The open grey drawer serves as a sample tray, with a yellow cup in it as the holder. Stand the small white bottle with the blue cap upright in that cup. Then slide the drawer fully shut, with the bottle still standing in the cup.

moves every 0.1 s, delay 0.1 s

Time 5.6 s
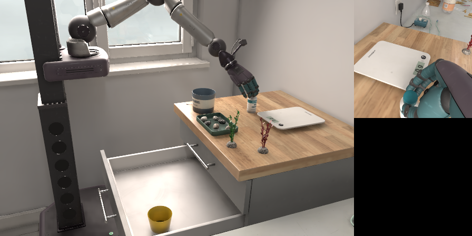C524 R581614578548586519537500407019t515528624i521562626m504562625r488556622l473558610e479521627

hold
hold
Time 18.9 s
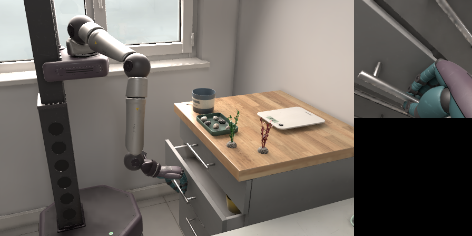C524 R508700529538592499591462518000t514535624i521544621m505545623r487550623l472554611e464580547

R532497513i498495497l502494498
R523497510r502493497
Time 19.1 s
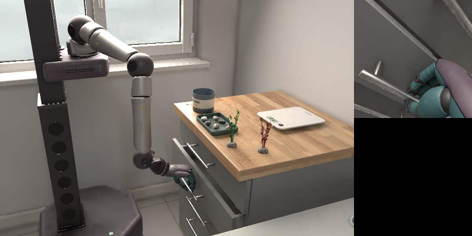C524 R515700531539592499591462519000t514535624i521543621m504544623r486550623l471554610e467580550

R518497507t505533484
R515496507r502492496
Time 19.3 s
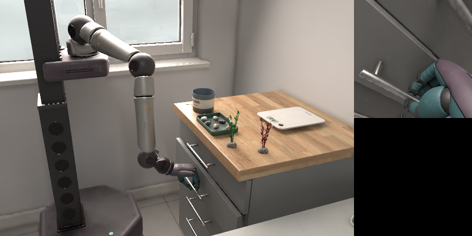C524 R519700533539592499591462519000t514535624i520544621m504544623r487550623l471554610e468580552

R514496506
R508497504i499493496m501496497
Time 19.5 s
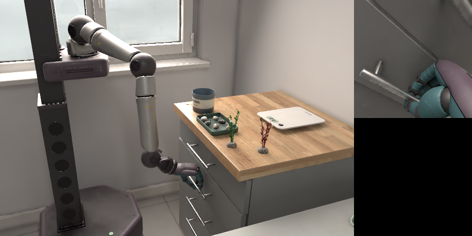C524 R523700534539592499590462520000t514536624i520545621m504545623r487551623l471555611e469580553

R504496502
hold
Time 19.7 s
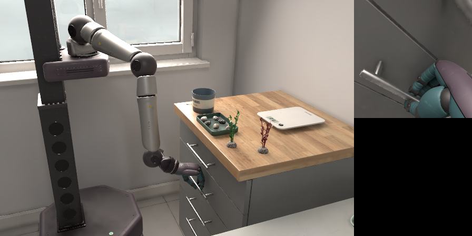C524 R523700534539592499591462519000t514535624i518544621m504544622r487550623l471554610e469580554

Rm501497498
R502496501r502493497
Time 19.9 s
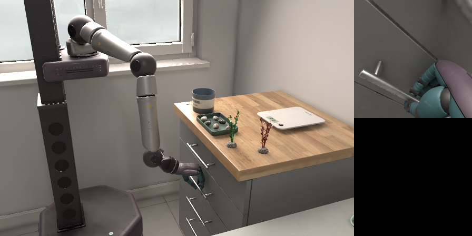C524 R523700534539592499591462519000t514535624i518544621m504544622r487549622l471554610e469580554

hold
Rt504526490i501495498m500498499r501495498l502496499
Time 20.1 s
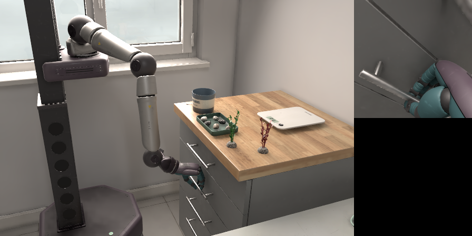C524 R523700534539592499591462519000t514535624i518544621m505544622r487549623l471554610e469580554

R501496501t501509497i501499499m500499499r500498499l501499500
R500496501t500499500i500501500m500501500r500501500l500501500
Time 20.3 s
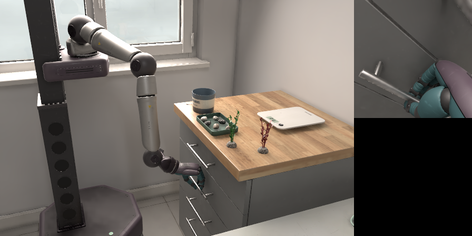C524 R523700534539592499591462519000t514534624i518544621m505544622r487549623l471554610e469580554

R498497500t500498499i499504500m500503500r500504500l499505500
R494496499t500497500i498506501m500505501r500505500l501504500
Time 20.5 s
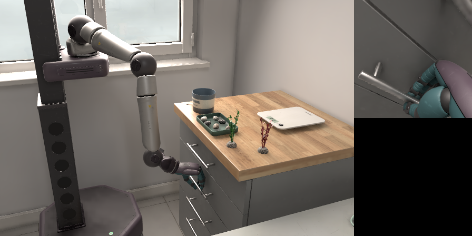C524 R524700534539592499591462518000t513531624i519544620m505545622r487550623l471555610e469580554

R489493497t501487499i499522503m500521503r500520500l501521499
R484487496t502482500i499520504m500523503r500525500l501518499
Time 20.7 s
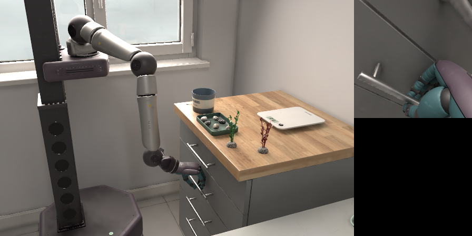C524 R523699534539592500591462518005t513529624i518548621m505549623r487554623l472559611e469580554

R478478495t501489500i501520503m499517501r501518499l500512499
R471470495t500498500i501513502m499512499l500506499
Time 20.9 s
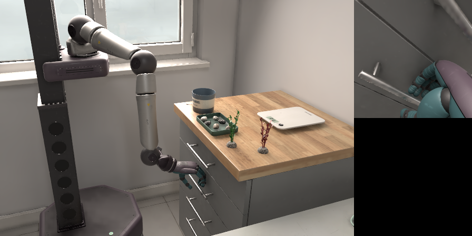C524 R521697533539592500591462517034t515517624i517564624m505567626r487572623l472574610e470578553

R459468491t500503500i501509501m499507499e496467484
R449470487i503504500m500504500e490472479
